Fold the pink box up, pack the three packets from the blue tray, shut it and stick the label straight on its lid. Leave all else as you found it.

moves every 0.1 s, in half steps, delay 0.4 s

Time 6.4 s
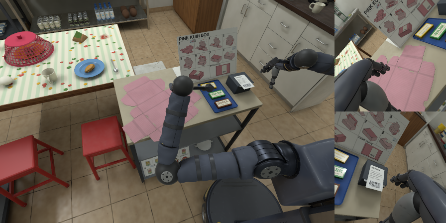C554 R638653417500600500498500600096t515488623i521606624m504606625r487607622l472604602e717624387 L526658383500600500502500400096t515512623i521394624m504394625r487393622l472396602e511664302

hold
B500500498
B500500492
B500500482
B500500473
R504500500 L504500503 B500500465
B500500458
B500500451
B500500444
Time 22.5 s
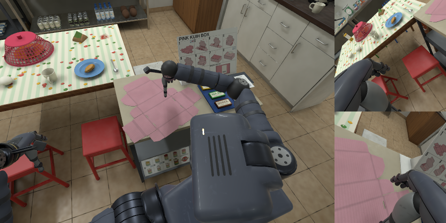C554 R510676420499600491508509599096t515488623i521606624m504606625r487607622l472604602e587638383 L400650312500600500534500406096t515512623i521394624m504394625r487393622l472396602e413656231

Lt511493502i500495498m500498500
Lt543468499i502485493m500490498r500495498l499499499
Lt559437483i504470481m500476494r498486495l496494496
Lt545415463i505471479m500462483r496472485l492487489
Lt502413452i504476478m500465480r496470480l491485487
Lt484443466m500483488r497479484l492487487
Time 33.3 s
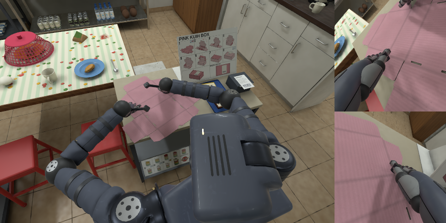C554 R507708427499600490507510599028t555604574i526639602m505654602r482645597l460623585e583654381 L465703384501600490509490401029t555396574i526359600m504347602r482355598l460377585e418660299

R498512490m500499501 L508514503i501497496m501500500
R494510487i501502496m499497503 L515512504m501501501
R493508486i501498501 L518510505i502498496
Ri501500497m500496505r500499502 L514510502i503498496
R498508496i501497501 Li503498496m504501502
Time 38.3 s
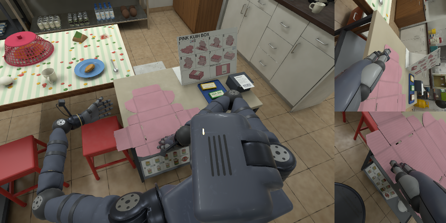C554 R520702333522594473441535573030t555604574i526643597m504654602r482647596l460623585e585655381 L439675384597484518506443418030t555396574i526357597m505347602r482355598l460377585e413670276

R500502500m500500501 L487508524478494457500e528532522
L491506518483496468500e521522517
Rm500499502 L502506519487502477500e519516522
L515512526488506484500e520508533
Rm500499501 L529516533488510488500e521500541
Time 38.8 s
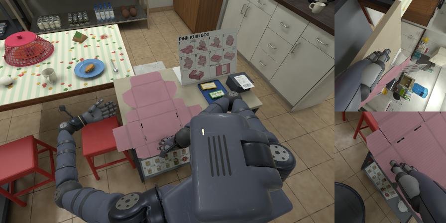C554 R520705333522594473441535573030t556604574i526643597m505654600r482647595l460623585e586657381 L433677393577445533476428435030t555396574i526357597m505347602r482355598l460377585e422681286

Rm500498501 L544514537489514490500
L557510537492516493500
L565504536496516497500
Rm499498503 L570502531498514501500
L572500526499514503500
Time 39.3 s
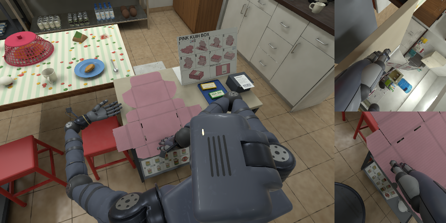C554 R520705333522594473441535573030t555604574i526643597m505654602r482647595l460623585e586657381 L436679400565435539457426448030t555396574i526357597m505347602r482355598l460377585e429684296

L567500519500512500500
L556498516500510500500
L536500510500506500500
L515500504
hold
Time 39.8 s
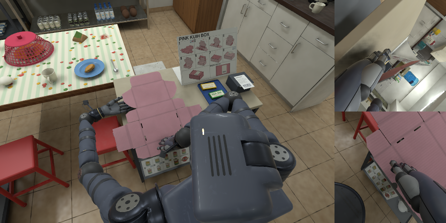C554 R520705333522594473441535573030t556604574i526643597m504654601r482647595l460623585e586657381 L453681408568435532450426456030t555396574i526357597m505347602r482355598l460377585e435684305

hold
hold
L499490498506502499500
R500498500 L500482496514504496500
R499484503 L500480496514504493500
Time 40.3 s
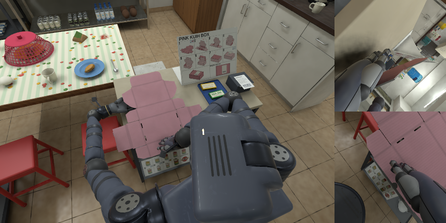C554 R520705333522594473441535573030t556604574i526643597m504654602r482647595l460623585e586657381 L461680410570434529447426458030t555396574i526357597m505347602r482355598l460377585e438685309

R498468505m500498502 L500482496511502495500
R497464512502498504500m501500500 L501488497
R495472518508496507500m501501499 L501494497504500498500
R495490527516494515500m500502498
R495508536521492521500
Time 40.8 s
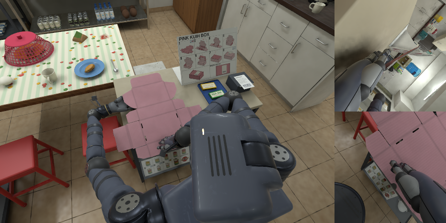C554 R520702334522594473441535573029t555604574i526643597m504652604r482647595l460623585e585655381 L461676409568430521444432453030t555396574i526357597m505347602r482355598l460377585e440684310

R495520540522492523500
R495522540525490524500
R495522540525490524500e549510497
R494522538525490524500e548510495
R495524536524490522500
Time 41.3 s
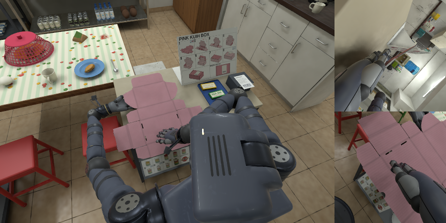C554 R518701343509599488433515573030t556604574i526643597m504654602r482647595l460623585e593654382 L461676409567429520443433452030t555396574i526357597m505347602r482355598l460377585e440684310

R497526532520492519500
R499532521513494514500
R499538512508498507500
R498538505 L500500500
R498536501
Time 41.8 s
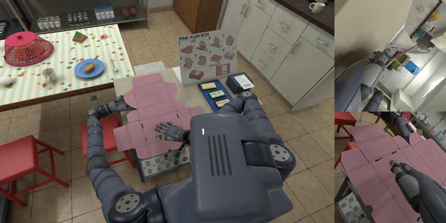C554 R515706353490599508427487567030t556604574i526643597m504654602r482647595l460623585e603656381 L461676409567429520443433452030t555396574i526357597m505347602r482355598l460377585e440684310

R500532500e501512497 Lt502500500
R502532499
R500532500m501496505 Lt500500501
R502534499 L501498497501502502500
R502530499m502495507r501497504 L508494479508504503500l501501502
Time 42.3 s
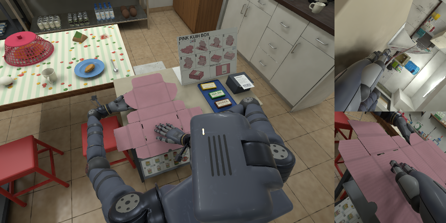C554 R515715355485598514427479565031t555604574i526643597m503657598r482647595l460623585e608663378 L461676409567429520443433452030t556396574i526357597m505347602r482355598l460377585e440684310

Ri501497504r501496505 L514488456516508506500t501500500e481516465
Rm503493509r501495507 L520480440530510512500l499502502
Ri501495506m503491512r501494507 L523472436542512520500
Rm503490512r501493508l501499501 L524472438546512523500
Ri500494507m503490512r501493508 L526476437547510524500t498499500l497503502
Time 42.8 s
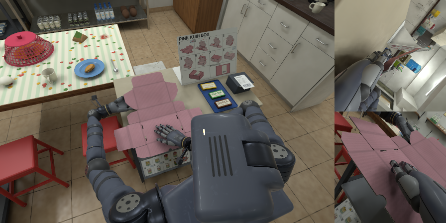C554 R515719356481597517428474564035t555604574i526647592m503660593r482650591l460623584e609667376 L463675404570430513444435449030t557397575i526357597m505347602r482355598l462376584e438686307

Ri500494507m502489513r501492508 L524480433549508523500l497503503
Ri499494507m502488513 L525488431550506523500
Ri499493508m502487514r500493507 L525498431550504523500t501500500
Rm502487513r500492509l499501500 L525506431549504523500l499503503e484512452
Ri499493508m502486514 L523514432549504523500l499503503
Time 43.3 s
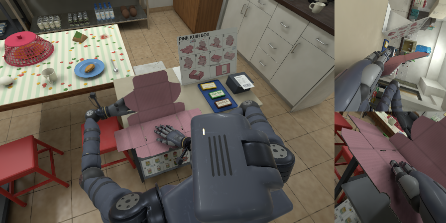C554 R515719356481597517428474564033t555604574i528646594m504657597r483647594l461622585e609667376 L469669387582446482451448430030t557397575i526357597m505347602r482355598l460376584e435688301

Rm502485514r500492508 L524522433549504523500
Rr500493507 L523528436548504526500t499499500l499503503
Rr500493507 L520534440547504529500l499503504
Rm502486514r500494507 L516540450545506530500
Ri499494506 L513546458543510531500t498499500l498502503
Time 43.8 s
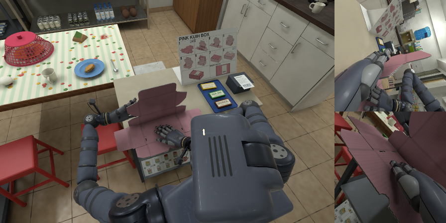C554 R514719356480596518428474564031t555604574i527644597m504655600r483645597l460623585e609667376 L478672366590485459457481412030t557397574i526357597m505347602r482355598l460377585e432693286

Rm502485514r500493508 L510550469541512531500t501500500
L506552480539512535500t499500500l498503503
Ri498495506m502485514r500493507 L501550488538514538500t501500500l498502501
Rm502485515 L497548495534514539500t499500500l498501500
Rm502484515 L495542498530512536500
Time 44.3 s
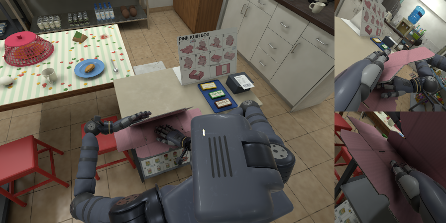C554 R514718356480596518428473564030t555604574i527643597m504654600r482645598l460623585e609667376 L482683353586525456453505412029t556396574i526357597m505347602r482355598l461378587e431695278

Ri499496504m502485515 L493536499526510532500l498501500
Ri499494506m502484515r500494506 L493534499519508526500
Ri499494505 L494532501514508520500t501500500
Ri499495504 L495530503510508517500m499501501l499502502
Rr500495506 L496530502508506516500m498502503
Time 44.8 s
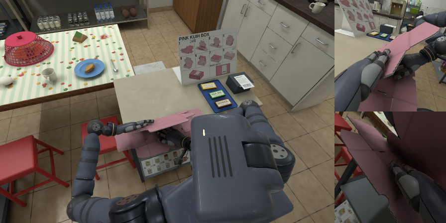C554 R514718356480596518428473564030t555604574i527643598m504654601r482644598l460623585e609667376 L480698350562569464438516423029t555396574i526357597m505346602r483354597l460378585e429693276

L497524499501504511500i499501502m497504504r498503502l500502502
Ri499496504m503483515 L501516497r498503503l500502502
Ri499497504r501495505 L502514499493500503500i498503504m496504505r498504504
Rm503483516 Li497504505m496507508r498503503l500502502
Ri499496505 L501512497i497505506m496507509l501501502
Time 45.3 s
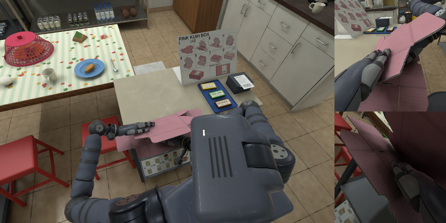C554 R514718356480596518428473564030t555604574i527643597m504654601r482645598l460623585e609667376 L478703351550582472432518429033t556396574i528354593m506343597r484352594l459378585e428693275

Ri498495506r500495505 L500512496m496507508r497503503
Ri498495505m502482516 L501514488m496507508r498504505l501501503
Rm502482517 L501518479m496508509r499505506l501500501
Li498505506m496508510
Ri498496505m502482516 L500514487r500506508l502503503
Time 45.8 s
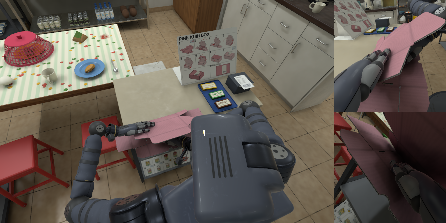C554 R514718356481596518428473564030t555604574i527643597m504654601r483645598l460623585e609667376 L479703351550582473432518429032t556396574i528354594m506343598r482353594l460378586e428693275

Ri498496505m502482516 L500514491488504503500i499506507m497510511r501507508l502504504
Rr500496504 Lm497512513r501506507l502503503
Ri498496504 Lr502507509l502501502
Ri498497504 Li500505505r502507508
Lm498511511r502508509
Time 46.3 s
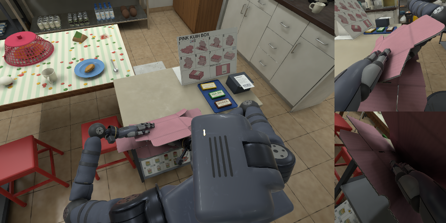C554 R514718356480596518427473563030t555604574i527643598m505654602r483644598l460623585e609667376 L479704349550582473432518429032t556396574i526355595m504343597r480352594l459377585e428693272

Ri498497503r499497504 Li500505505m498511512r502506507l501503503
Rm501482516 Lm498512512r502507508l501504504
Ri498496504r499497503 Lm498513512r502508508l500503503
Ri499498502m501482516 Lr503509509l500501500
Rm501482516 Lm498513513r503508508
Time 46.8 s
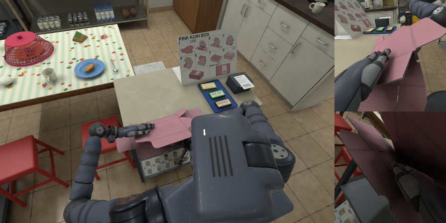C554 R514718356480596518427473563030t555604574i527643598m505654602r483644598l460623585e609667376 L479704350550582473432518429030t556396574i526357597m504345600r481353595l461377586e427693273

L499516489r503509509
Ri499498501 Ll499500500
Ri499498501r499498502 L499516489491504504500i500503504m498514514r503509510l499499500
Ri499498500
Ri499499500 Ll500501501
Ri499499499r499498502 Li500503503m498515514r504510510l500501500
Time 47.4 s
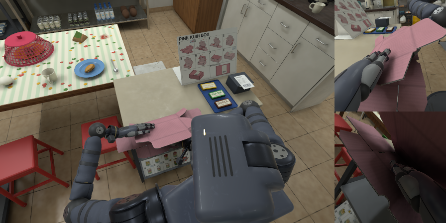C554 R514718356480596518427473563029t555604574i526642599m505653602r482644598l460623585e609667376 L479704349551582473432518429030t556396574i526357598m504345600r481354596l461378585e428693273

Li500504504m498515515r504510511
Ri500499499 Ll500501500
Ri500499501 Li500503502m498515515r504510511l500500501
Ri500502498m500480517 Li500502502m498516515r503509509
Ri500503497 Lm498515514l500499500
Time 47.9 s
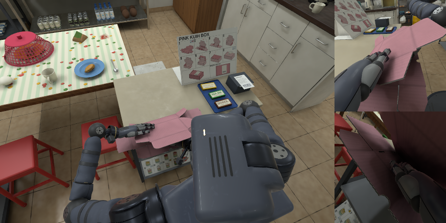C554 R514718356480596518427473563030t555604574i526643596m505654601r482645597l460623585e609667376 L479704349550582473432518429030t556396574i527357598m504346600r482354596l460378585e428693273

Ri500501499 Li500502502
Ri500498503m500480518 Li500501501m498516515r503511510l500501500
Ri501499503m500479518r499497504 Ll501502502
Ri501498503 Lm497516515l500501500
Ri501499502m499479519 Li499501501r503511511l500499499
Rm499479519 Lm497517515
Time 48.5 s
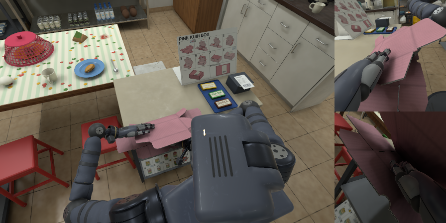C554 R514719356480596518427473563031t555604574i526645594m505654600r483645597l460623585e609667376 L479704349551582473432518429029t556396574i527358598m505346601r482354597l460377585e428693272

Rm499478519r499498503 Lr503512511
Rm499478519 Lr503511511
Ri500499501r498498502
L500512491488502503500m497517515r503512512
L502496490481498493500r503511511
Ri500498502m499478520r499498501 L505478491471494481500r503511511
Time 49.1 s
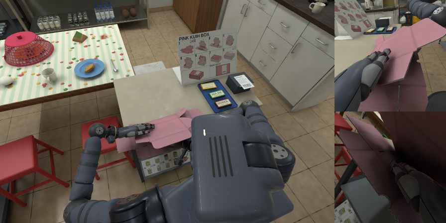C554 R514719356480596518427473563031t555604574i527644596m505654601r483645598l460623585e609667376 L479704349551582473432519429029t556396574i527358598m505346601r482355597l460377585e428693272

Rm499477520r499498502 L505462497464490471500i500499499m498516513r503509509
Rm499477520r499497503 L503450505460488466500i500498498m500513510
L495444513455488461500m501508507r501503503
L487446524454488458500m502503503r499499499
Rr500498502 L481452540456488459500r498494495
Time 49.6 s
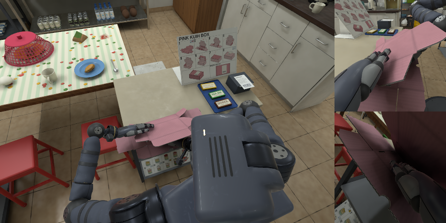C554 R514719355480596518427473563030t555604574i527644596m505654601r482645597l460623585e609667376 L479700349558575469436518425026t556396574i526359599m502352607r483359602l460377585e428693273

Rm499477519 L476458551462488461500m502497498r498493493
L470470563466490465500m502495497r498494494
Ri501499502 L462480569471492472500m501490492r499497496
Rr500498503 L448490562468492475500t500501501m500490491
L430498544466492480500t499500500r500497496
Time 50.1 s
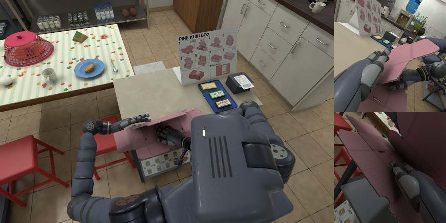C554 R514718355480596518427473563030t555604574i526643597m505654602r482644598l460623585e609667376 L478685353583535456451507413021t556396574i526357597m503363617r484362606l460377585e429694278

Rr500498502 L416506509481492491500m500493493e478476499
Ri500499501r500499501 L407510477500488500500e468480471
Rm498477519 L405510458512486507500
Ri501500500r501499501 L410512454518490516500t501500500m500499498
Ri501500500 L433510456525500530500m500500499
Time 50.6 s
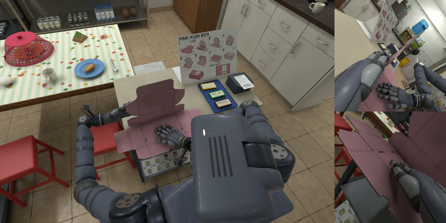C554 R514718356480596518427473563030t555604574i527644597m505653602r482644598l460623585e609667376 L464678369591496459459490409028t555396575i526357597m504350606r483359602l460377585e430689290

R505522502 L457506461531510543500
R507506501i500499501 L478504466534516548500
R507488501 L490504469534520548500
R504478500i499500500r500501500 L496504473532522549500
R504476498m498481514e490472511 L501502478534522548500
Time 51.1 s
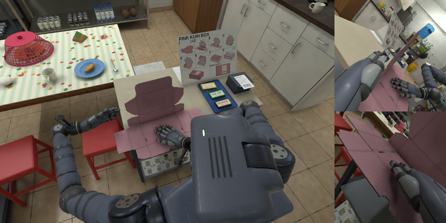C554 R514718355480596518427473563030t555604574i527644597m504653602r482644598l460623585e609667376 L442681357592518466466499406030t556396574i526357597m504347602r483359602l460377585e422683281

R502486504493508494500m499483511r500501499 L504504485536524547500
R498496510496516495500m500489507r500501499 L504510494535526546500
R495504518496524495500m499495504 L505514506534528544500
R493508528496528497500m498498502r500500499 L508516516535530541500
R489516538496526497500m498501500r500499501 L509518529535534537500
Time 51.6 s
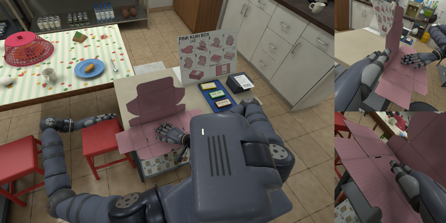C554 R515712356484597515427478565022t555604574i527643597m503638616r483645598l460623585e607662378 L439684350565567465446508416030t556396574i526357597m504346601r483359602l460377585e417678277

R487520544496518497500m498501499e485502501 L512522539534538535500
R486516544496510495500m498502499e493494503 L512524545531540534500
R486512544m498502499e500490504 L511524546530538530500
R486508544m498501499e500486504 L509520538525530524500
R486504544m499501499e502488504 L507514525517520518500
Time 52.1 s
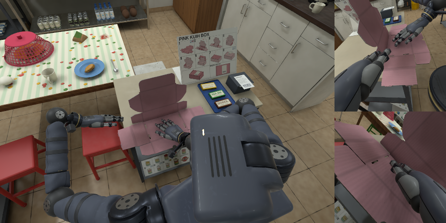C554 R513713361487598517440478577022t555604574i527644597m505639616r483645597l460623585e602665378 L439689353528593477424507435030t556396574i526357597m504346601r483359602l460377585e417676280

R485504543m499501499e502488504 L504508514509510509500
R485502543m500501499e497488504 L500502504504504503500
R484498536498502501500m500501499e495492503
R485494525501506502500m501501498
R488478494506516504500m501503497
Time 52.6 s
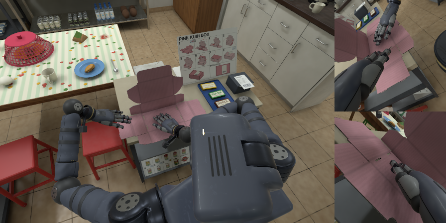C554 R508715374489598517443479580027t555604574i527644597m503648608r483645598l460623585e602662379 L440694364497600498407497463030t556396574i526357597m504346601r483359602l460377585e420676288

R493462461512524506500m501504495
R508454437519522511500e453514498
R526454428525514515500e463512496
R542460429527502516500e483508497
R552468436528492513500
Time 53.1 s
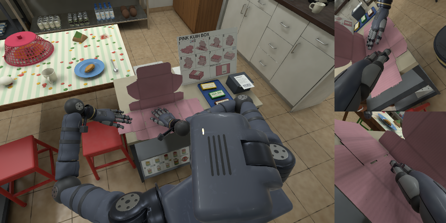C554 R505711378488597521450476584029t555604574i527644597m504651605r483645598l460623585e595663379 L440695364497600499407496464030t556396574i526357597m504346601r483359602l460377585e420676288

R548478451525492510500
R537486465517494508500
R519494480508496503500
hold
hold
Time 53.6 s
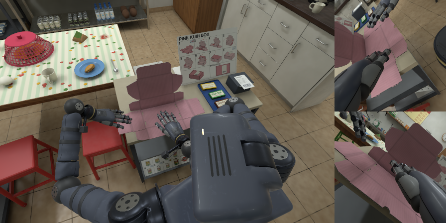C554 R513700362477587543459451577030t555604574i527643597m504653602r483645598l460623585e592665378 L440694364497600499407497464030t556396574i526357597m504346601r483359602l460377585e420676288

R500500500500500500500
hold
Rl500501499
Rt511492505i499495505m500498503
Rt523467521i497486514m500487512r501494506l501499501
Rt514437539i496476520m500473519r502484514l504494507
Rt480415545i496469521m500467518r504470520l508488512
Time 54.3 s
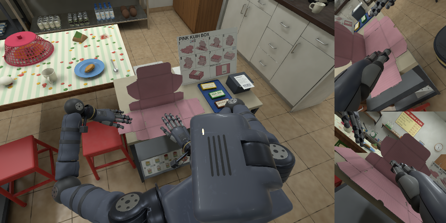C554 R517699358474584547459446573030t555604574i527643597m504653602r483645598l460623585e592666378 L440695364497600499407497464030t556396574i526357597m504346601r483359602l460377585e420676288

Rt441414530m500467511r504471517l509488512
Rt449444513i498486507m500479505r503479510l508487511
Rt466469499m500489502r501490504
Rl502495503
Rt493503500i500495502m500495501r500494500l501496503 L505502502
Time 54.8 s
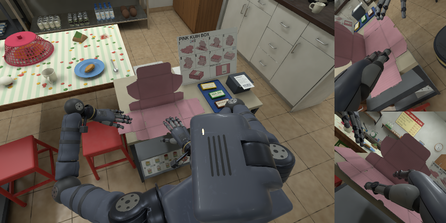C554 R517699358474584547459446573081t551518624i522611622m504617623r486617618l467613595e592666378 L440695364497600499407497464030t556396574i526357597m504346601r483359602l460377585e420676288

R503500505t497515501i500487502m500488500r500487500l501493504 L523508516
R504502514500502500500t498515501i500485501m500488500l501490505 L543516531500502500500
R504504518500504500500t499511500i500489500m500489500r500488500 L563522543500504500500
R503504516t500509499i500491499m500488500r500488500l500490503 L577526550500506500500
R503502516500502500500t500511500i500489500m500488500r500488500l500488501 L581528555
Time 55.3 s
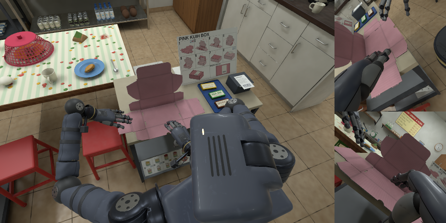C554 R517699359474584548459446573091t516495625i521601626m504602626r488602622l472600604e592666378 L442695366497600499407497464030t556396574i526357597m504346601r483359602l460377585e420677289

R503502516500504500500t500512500i500489500m500488500r500488500l500489500e508492503 L578528554502504499500
R502502514t500510500i500489500m500488500r500489500e506490504 L564524543502504499500
R502502514500502500500t500507499i500496499m500498499r500495500 L548520531500504500500
R505502515500504500500t500499500i500497500m500497500r500498500l500498500 L527520516
R505502515t500504500i500496500m500497500r500498500 L512520506
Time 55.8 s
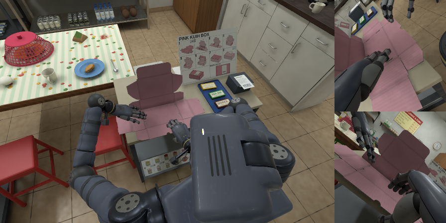C554 R518700363475584548461446574057t515512625i521583625m504584626r488584622l473583610e595665379 L460702378497600498406497467030t556396574i526357597m504346601r483359602l460377585e428680300

R502508510t501517497i500489499m500492499l500498500 L504522503
R500512504t500502500i500499500m500499500 L503522501
R501516502t500496500m499500500 L502520499
R500516500m500501501 L503520501
R500516500 L503522501m500501501r499497496
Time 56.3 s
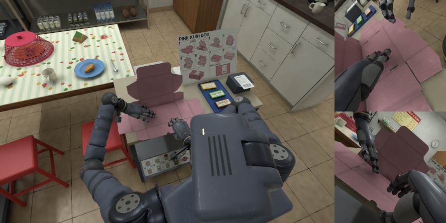C554 R519701367476584549463446576040t515520624i521574625m504575625r488576622l473577609e598664379 L469708384497600498405497470030t556396574i526357597m504346601r483359602l460377585e435682307

R500518500 L502526499m500501502r499497496
R501516502e496504497 L502524499m500502502
R500514504e495500498 Lr499499498
R497508517 Lm500504506r499499497
R491502528 Li501501501m500503504
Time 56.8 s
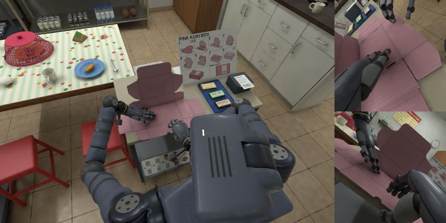C554 R519705367476584549463446575039t515520624i521574625m504574626r488575622l473576609e599665378 L469712384499600500405499469031t556396574i526357597m504344598r483356599l460377585e436684306

R491490528497498499500 Li501501502m500505506r498499497
R492480521495494498500 Lr498499497
R493468519490490494500 L501514497495500509500i500502502m500506508r498499497
R491462519487486491500e526444512 Li500503503m500507508r498498495
R490462520482484491500t500504500e529438511 Lr499497494
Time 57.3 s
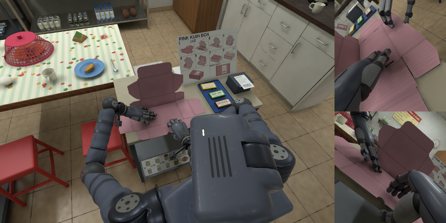C554 R517707371476584549463446576039t515520624i521574625m504574626r488575622l473576609e600665378 L470713384501600501405501469032t556396574i527356595m504343597r483354597l460377585e436685305

R490464520482484491500t500507500 Li501501501m501506507r499496493
R489470523481488489500t501510500 Li501502502m501507508r500497493
R488476526481492487500t501512499 Lm502509510r500496492
R488482526480496485500t501512499 Lm502510511r501500499
R488486526480500485500t501513499 Lm503511511r501502504
